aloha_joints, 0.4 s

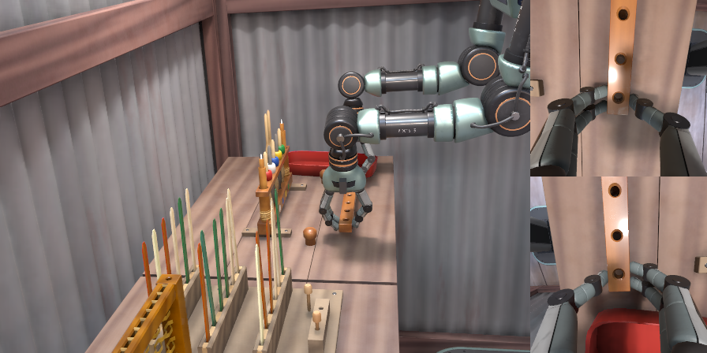R joints 3 -6 86 7 -88 0, 429 -150 40, 0 22 -98, 100 0 0, 23, tips 0 -20 146, 12 20 146, -12 20 147. L joints 3 -6 85 6 -88 0, 431 146 40, 0 -21 -98, -100 0 0, 23, tips 0 20 145, 12 -20 147, -12 -20 147. Torso joints 857. Base. Camera 349 1373 613, 19 -92 -35, -98 -18 -7
[0.048, -0.113, 1.490, 0.100, -1.536, -0.002, 0.18, 0.000, 0.020, 0.145, 0.012, -0.020, 0.147, -0.012, -0.020, 0.147, 0.044, -0.101, 1.495, 0.117, -1.541, 0.003, 0.18, 0.000, -0.020, 0.146, 0.012, 0.020, 0.146, -0.012, 0.020, 0.147, 0.857, 0.000, 0.000, 0.000]

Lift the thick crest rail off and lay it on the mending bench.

[0.047, -0.108, 1.431, 0.106, -1.475, -0.009, 0.06, 0.000, 0.006, 0.140, 0.012, -0.009, 0.143, -0.012, -0.010, 0.143, 0.044, -0.097, 1.435, 0.120, -1.479, -0.006, 0.06, 0.000, -0.005, 0.140, 0.012, 0.010, 0.143, -0.012, 0.009, 0.143, 0.857, 0.000, 0.000, 0.000]
